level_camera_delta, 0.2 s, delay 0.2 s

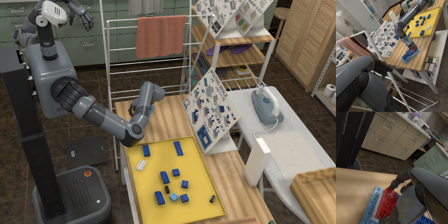R -82 1280 1335, 1 100 1, -91 1 41, 41, tips 17 6 123, 27 82 125, 6 45 64, -14 42 57. L -435 925 1672, 0 100 0, -93 0 38, 96, tips 17 13 122, 29 -106 123, 6 -107 125, -18 -107 121. Base. Camera 2129, 5 68 73, 100 -7 0

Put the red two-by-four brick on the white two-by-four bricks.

R498481501500500500506t500495500i500504500r500500500 L500500500 B500500500
